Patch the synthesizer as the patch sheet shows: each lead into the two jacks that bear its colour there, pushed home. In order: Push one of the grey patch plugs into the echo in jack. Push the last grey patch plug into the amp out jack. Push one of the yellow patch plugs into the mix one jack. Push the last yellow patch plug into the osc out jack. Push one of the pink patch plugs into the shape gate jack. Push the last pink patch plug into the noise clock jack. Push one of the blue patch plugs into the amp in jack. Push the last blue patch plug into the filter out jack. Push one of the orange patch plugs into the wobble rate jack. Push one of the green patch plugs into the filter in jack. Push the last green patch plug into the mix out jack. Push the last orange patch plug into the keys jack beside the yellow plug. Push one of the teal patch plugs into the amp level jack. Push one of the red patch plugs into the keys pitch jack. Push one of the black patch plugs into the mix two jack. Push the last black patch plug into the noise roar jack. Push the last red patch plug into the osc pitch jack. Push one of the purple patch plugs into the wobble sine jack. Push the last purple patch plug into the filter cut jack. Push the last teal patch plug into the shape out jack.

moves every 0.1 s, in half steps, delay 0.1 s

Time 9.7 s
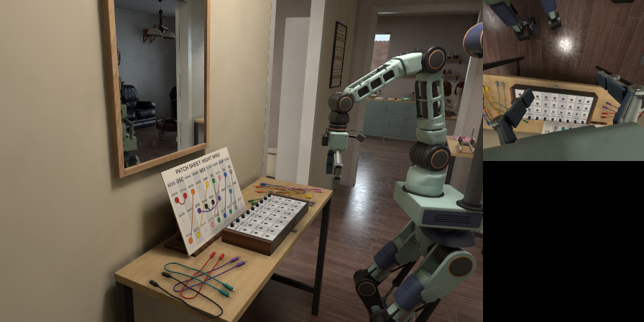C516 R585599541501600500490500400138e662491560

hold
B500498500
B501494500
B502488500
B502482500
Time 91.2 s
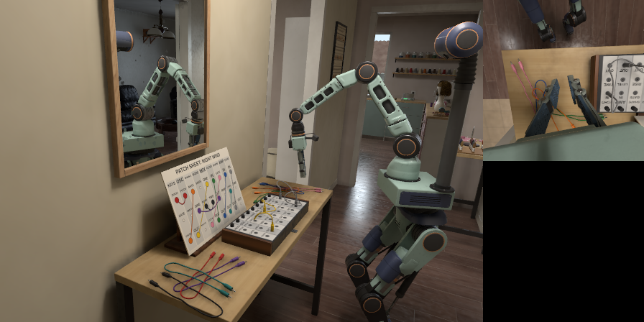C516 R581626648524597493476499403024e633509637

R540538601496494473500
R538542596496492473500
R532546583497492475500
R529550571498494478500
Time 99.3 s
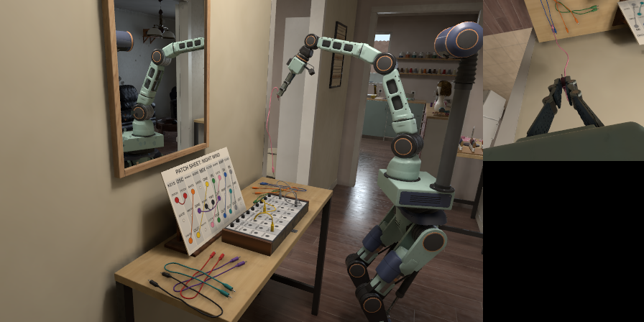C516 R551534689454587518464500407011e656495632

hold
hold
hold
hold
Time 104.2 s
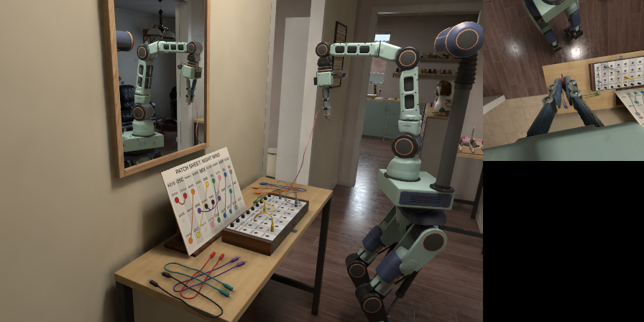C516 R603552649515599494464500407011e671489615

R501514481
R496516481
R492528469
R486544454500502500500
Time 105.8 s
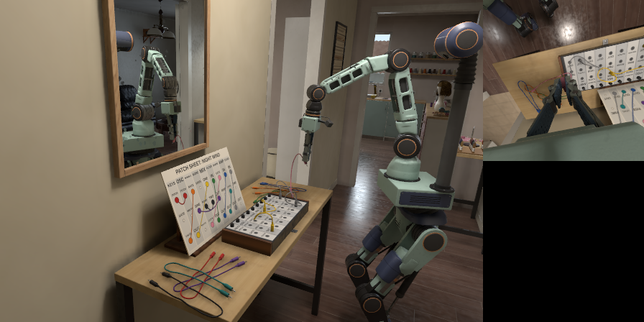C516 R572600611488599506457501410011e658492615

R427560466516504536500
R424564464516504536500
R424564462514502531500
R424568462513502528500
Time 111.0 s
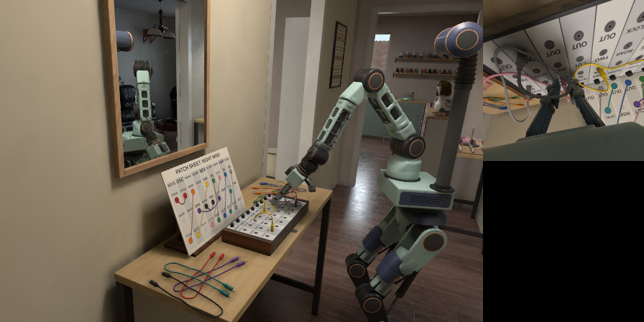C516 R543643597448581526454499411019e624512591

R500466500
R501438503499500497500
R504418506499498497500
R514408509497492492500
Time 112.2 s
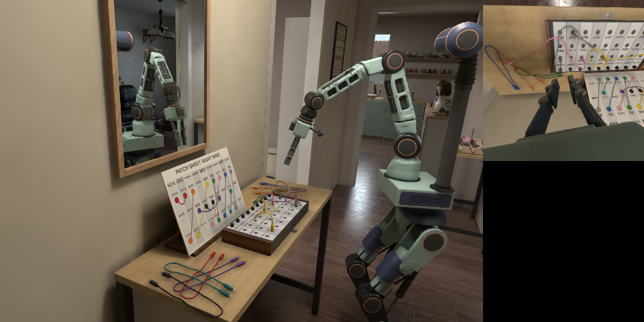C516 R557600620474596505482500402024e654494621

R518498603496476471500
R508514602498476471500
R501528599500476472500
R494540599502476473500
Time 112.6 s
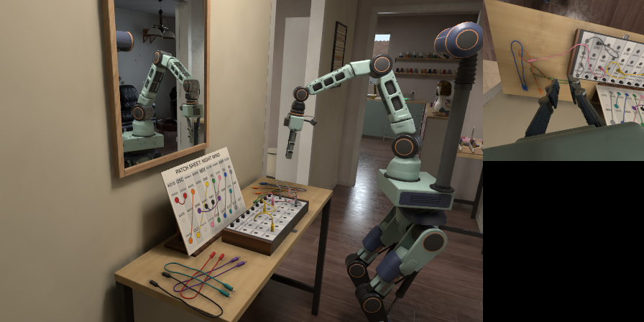C516 R559602642495600499501499400024e645501634

R488550592504478474500
R482560581504478474500
R477566572506478474500
R476570563507478477500
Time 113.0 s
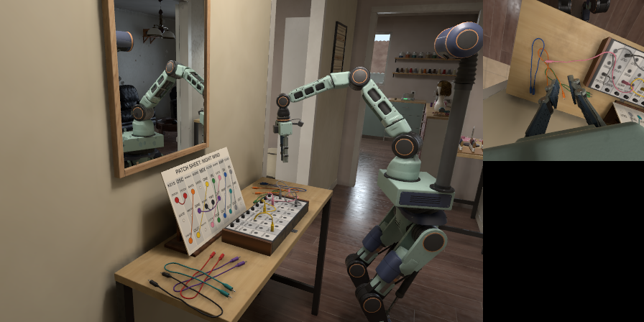C516 R556614660515599502518499402024e628517645

R479568550505482481500
R484552530505488487500
R490534515505494493500
R495516507
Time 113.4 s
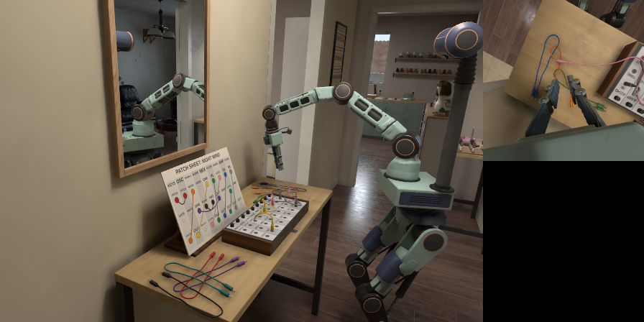C516 R552626668526596506527499404024e616531648

R499506502502498501500
hold
hold
hold
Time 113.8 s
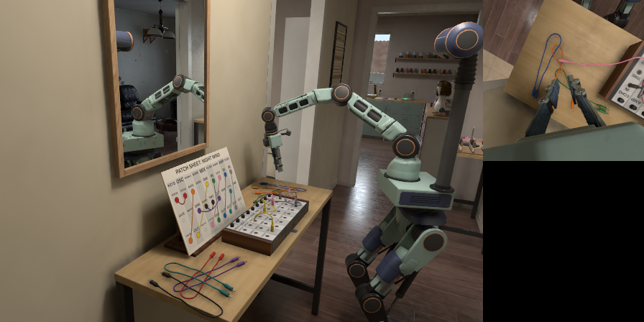C516 R552626668525596507528500404024e616531648

hold
R501500498500496500500
R501500498501488498500
R501502496502478494500
R503506493503470493500e495502496
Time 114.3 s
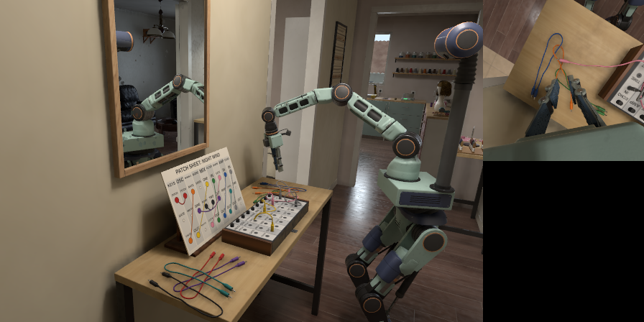C516 R552627668526596510536500407024e616531647

R505508491505466491500
R507508492505464491500
R509508488505462491500
R511510487505462493500
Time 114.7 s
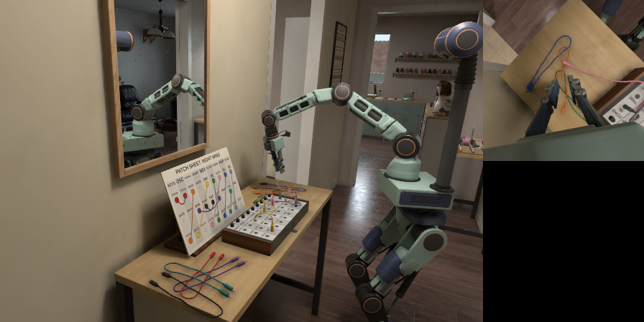C516 R554629666528594521560500420024e615530644

R514512486507462494500
R514514486507462494500
R516514485507464494500
R518514486508464495500
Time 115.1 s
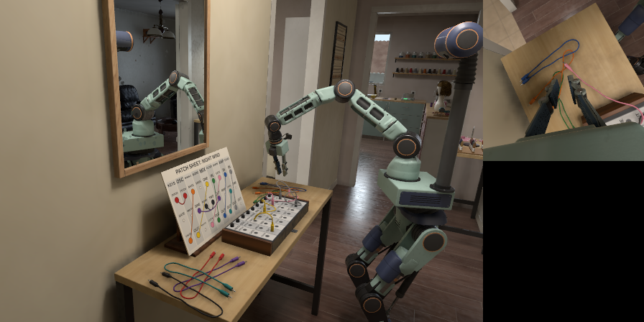C516 R557631663524591533580500440024e617525641

R522514483508462495500
R522516481508462495500
R524516481508464495500e514478486
R524516481508464497500e516478487
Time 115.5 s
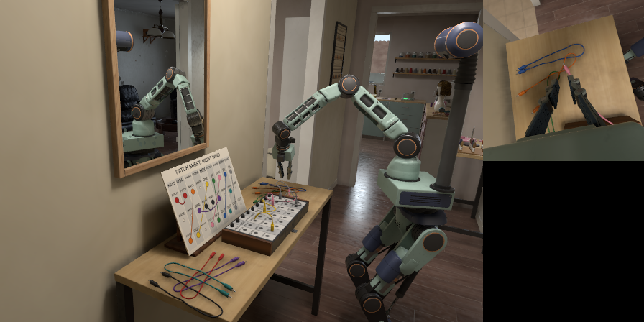C516 R562635659517588545594500465024e620520637

R524518481507468498500e514480486
R524522483507472498500
R515522489505480498500
R508518495503490499500
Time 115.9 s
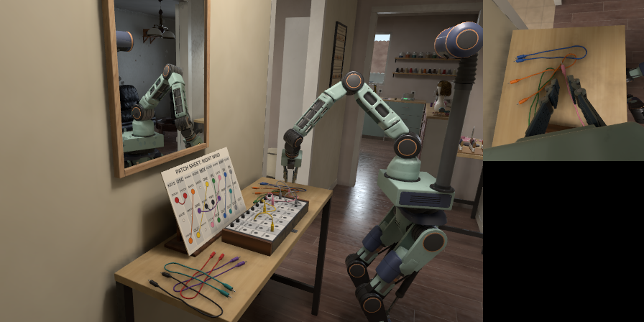C516 R567639656507585552599500486024e621517634

hold
R500502500
hold
hold
R502508507505500498494
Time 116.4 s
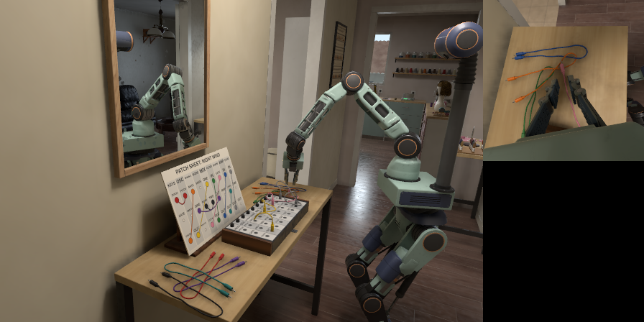C516 R567640655507585553599500487024e621517634

R504518519511500498500
R504526527520500497500
R504530534525500497500
R503534536527500496500
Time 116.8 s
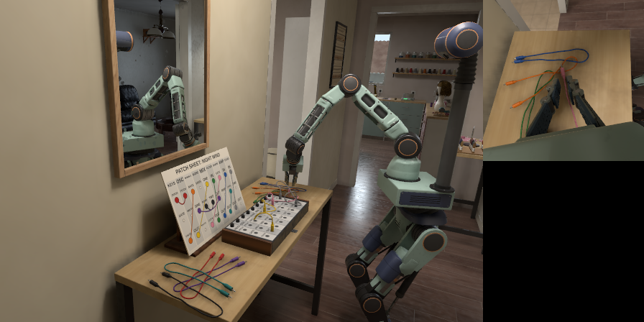C516 R568645660508579561599500487018e615523631

R505534536527500496500
R504528529522500498500
R501518520515500499500
R502508511509500499500
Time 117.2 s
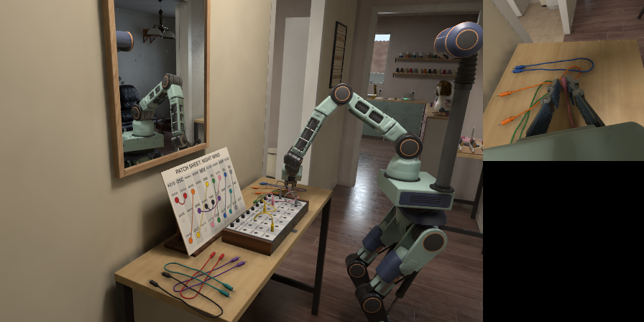C516 R568651667510566574599500487018e607532627

hold
hold
hold
R498502499500502500500
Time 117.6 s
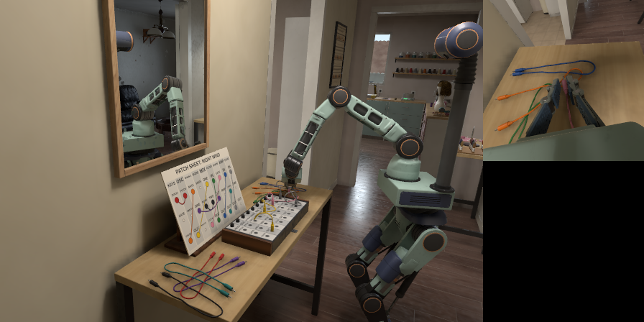C516 R569652668510564576599500486018e607532626

R497506501500504500500
R499516502
R502522501
R500518500
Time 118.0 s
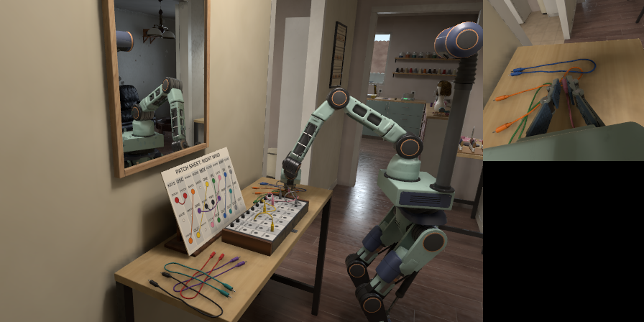C516 R569655668512564576599500485018e605535627

R498510499
R500506500
hold
hold
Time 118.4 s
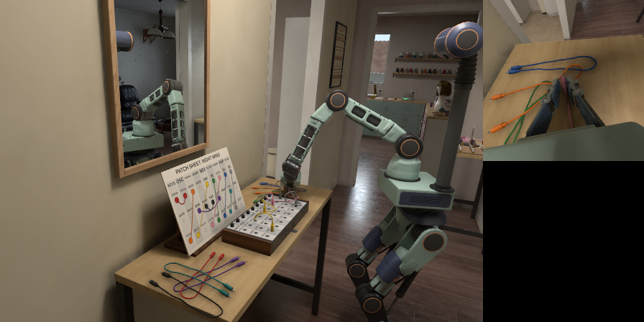C516 R568656668512564576599500485018e605536626

hold
R500498500
hold
R501500503
R500500504500500500482
R500500504
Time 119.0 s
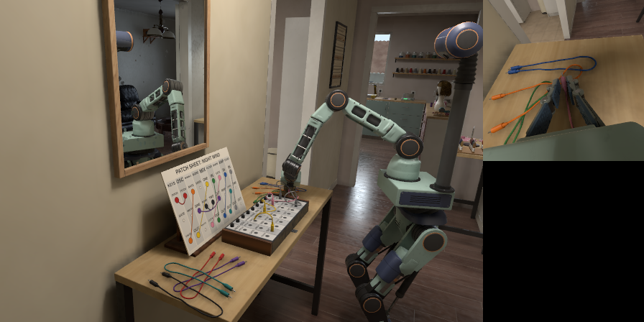C516 R569656668512564576599500485018e605536627

hold
hold
hold
hold
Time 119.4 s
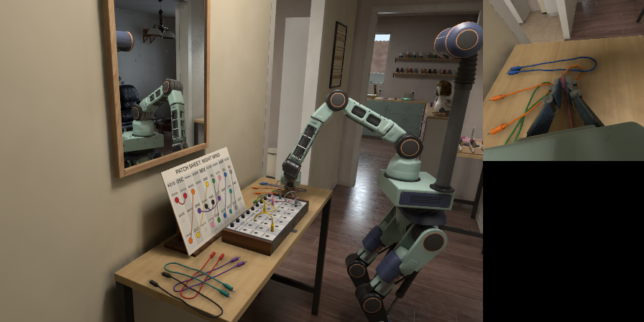C516 R569656669512564576599500485011e605536627

hold
hold
R499484497
R497464497497502501500
R492438488489506502500e534452517
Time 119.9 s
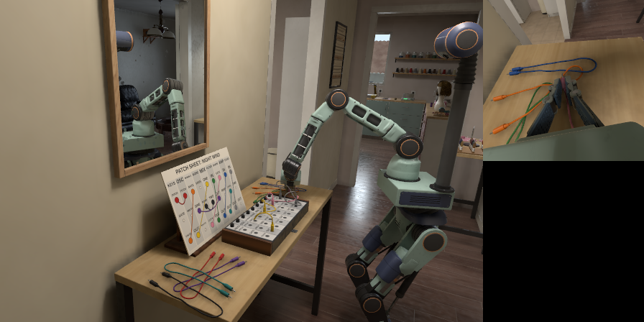C516 R568652668512565575599500484010e606533627

R486420482481508504500
R477408472474510505500
R472406461467512507500
R471412453465514508500
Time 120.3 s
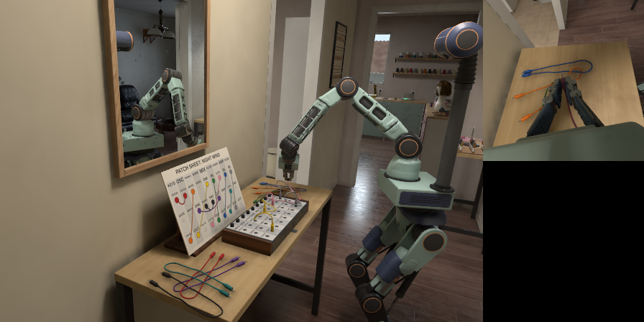C516 R564634662514578561597501477010e618519631

R469418445464514510500
R468426438466514511500
R468432432466514511500
R469442424466514511500e522488515
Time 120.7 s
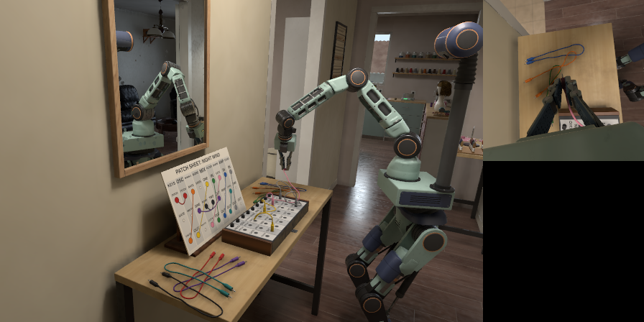C516 R557617649512592537594501467010e626512633

R471450418465514512500
R474460417466514515500
R474466411466514515500
R476476405466514515500
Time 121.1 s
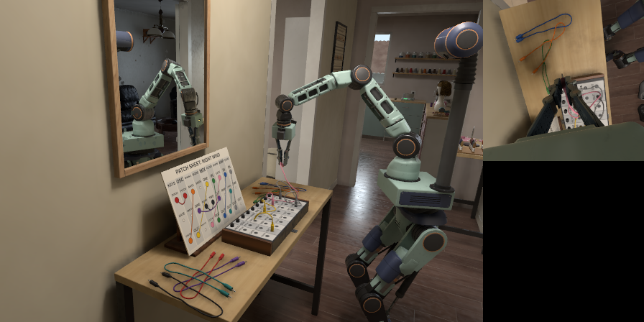C516 R551607630505599512590501457010e630510635

R478486406466514517500
R481494405468514518500
R484500402468514518500
R487508401469512520500
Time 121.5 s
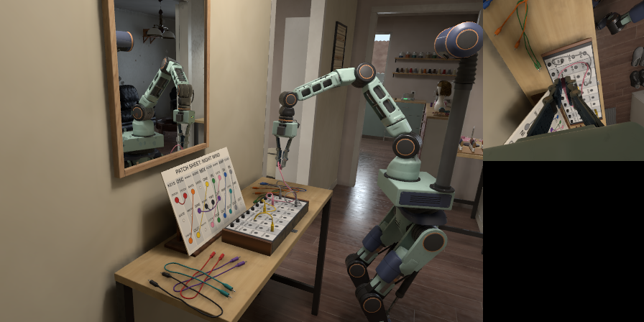C516 R547605609493599488585500448010e634507635

R488516403468512522500
R492524403468514522500e513498516
R494532404468514522500
R498540405470514523500
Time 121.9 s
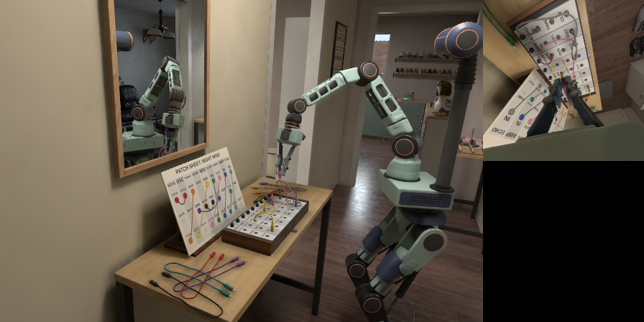C516 R545610588475591468580500440010e637506637

R502546406472514523500
R506554410472512523500
R511560416472512522500
R511564431476510519500
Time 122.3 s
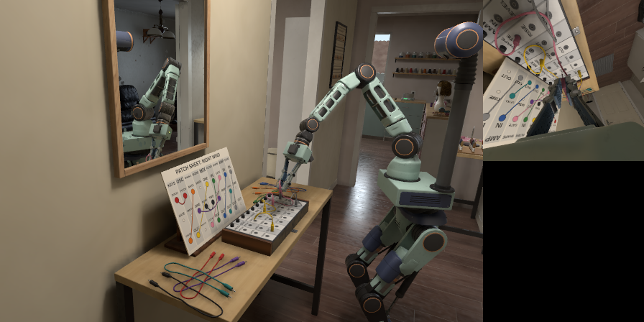C516 R546621568457577453573500432010e632511640

R509564448482508514500
R507564471488504508500
R506560485
R503544497500500500500
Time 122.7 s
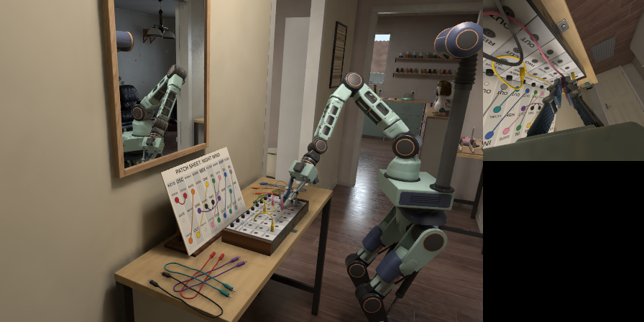C516 R547634561450569448570498429010e622521642

R503530499
R502514501
R500504500
hold
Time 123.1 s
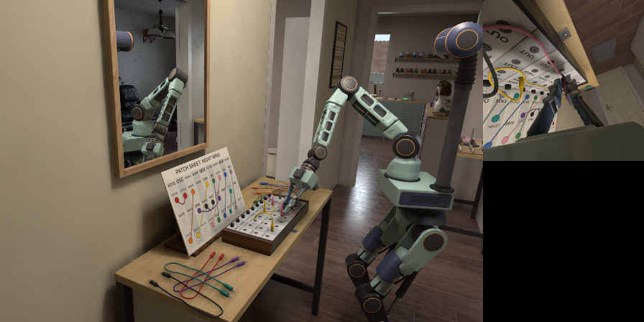C516 R548638561450570449570498429010e619523642

hold
R502486507
R503468514
R506442524502502501500
R505422532
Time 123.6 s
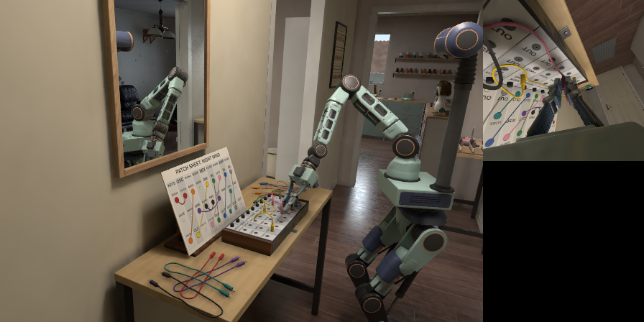C516 R548633563450570449570499429010e625518643

R506410541502508501500
R503410548500514500500
R502414550500520500500
R503420548499524502500
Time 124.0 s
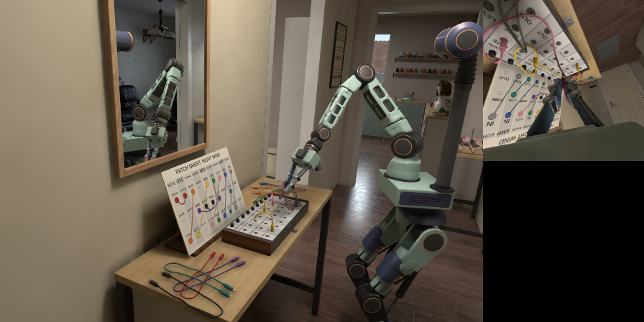C516 R549614572445570454564500423010e643505643

R503442531499526502500
R504462517500530500500
R506480500500532500500
R507490494500534500500
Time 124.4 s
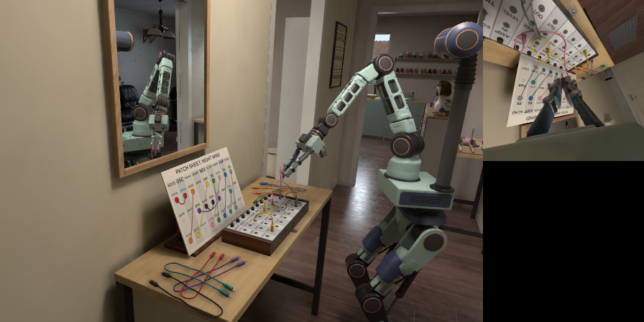C516 R550603578437570466547500412010e654495628

R505494493500528500500
R504492495500522500500
R503494497500518500500
R504496495500518500500e513494454
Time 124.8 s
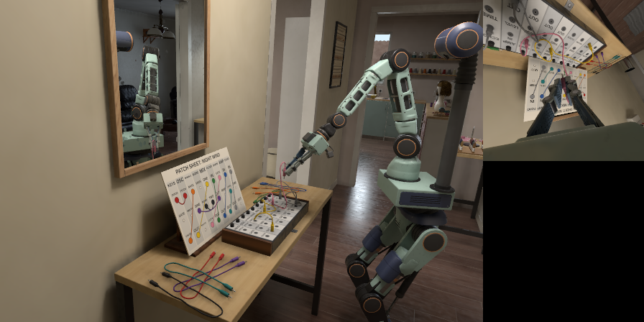C516 R551602577432570479529499404010e659492612

R504498491500520500500
R502504488500522500500
R505508482500522500500
R504516478500524500500
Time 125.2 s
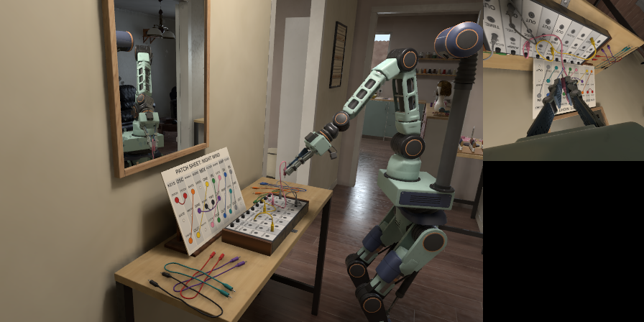C516 R552602575429570489514499401010e660491603

R502526467500530500500
R502536456500536500500
R500544451500538500500
R496552454500534500500
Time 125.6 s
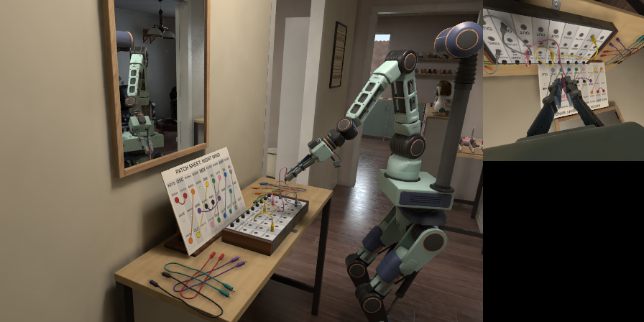C516 R552608567429570506490499400010e651495593

R489568457500530500500
R485578460498526499500
R484580468498522499500
R487574478500516500500
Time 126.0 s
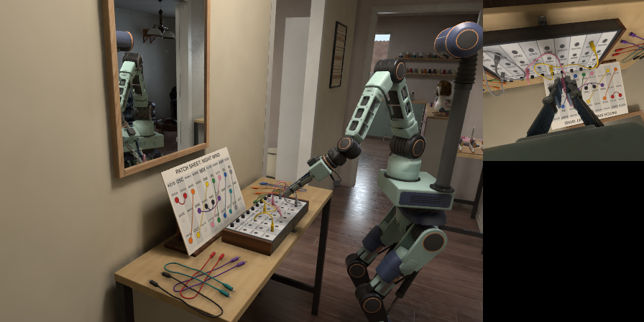C516 R550623558432570522468500405010e635507580

R492566486
R497550497499502502500
R500534500
R500520500
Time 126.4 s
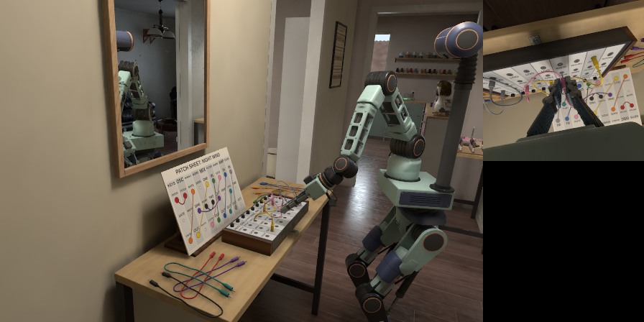C516 R548636556433570527463500407010e629515573

R500508500
hold
hold
hold
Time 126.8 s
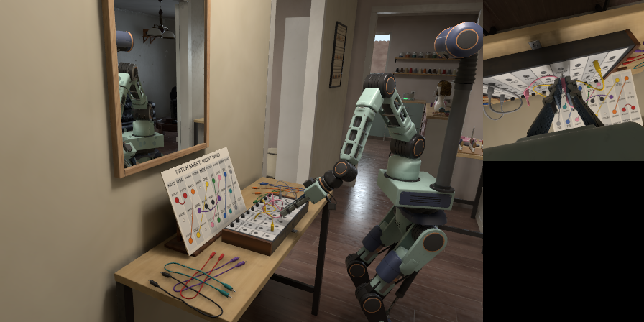C516 R548638556433570526463500407010e628516573

R502506501499500497500
R503514499
R500516500
R500514500
R500514500
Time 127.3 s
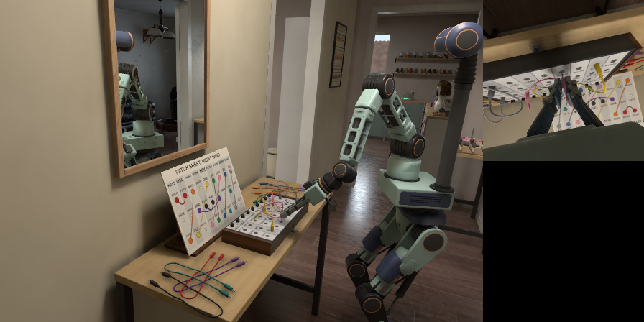C516 R549640556434571526463500407010e627517572

R501516498
hold
hold
hold
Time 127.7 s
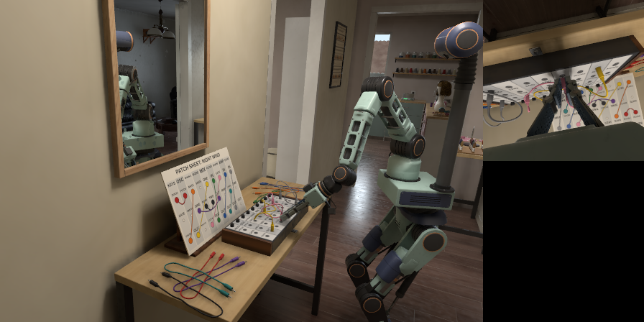C516 R549643556434570526463500407010e626519571

R501510498
R501518498
R503522499
R503526499
